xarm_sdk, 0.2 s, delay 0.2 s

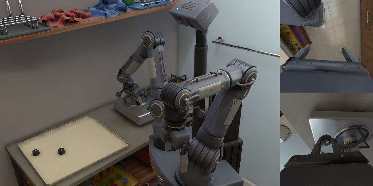R 95 -528 948, -40 -18 -90, 41 -91 0, 34. L 218 306 1168, 0 0 -100, 0 100 0, 110. Base. Camera 531 1015 1781, -25 -86 -44, -95 30 -5
right.set_servo_cartesian([95.1, -528.3, 947.8, 179.8, 25.8, 24.1])
right.set_gripper_position(264)
left.set_servo_cartesian([217.5, 306.3, 1168.5, -180.0, -0.1, 180.0])
left.set_gripper_position(850)
base.move(0.0, 0.0, 0.0)

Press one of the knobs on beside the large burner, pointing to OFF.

right.set_servo_cartesian([-20.4, -548.2, 953.5, 179.8, 26.1, 0.3])
right.set_gripper_position(190)
left.set_servo_cartesian([217.5, 306.2, 1168.6, -180.1, 0.0, 180.0])
base.move(0.1, 0.0, 0.0)
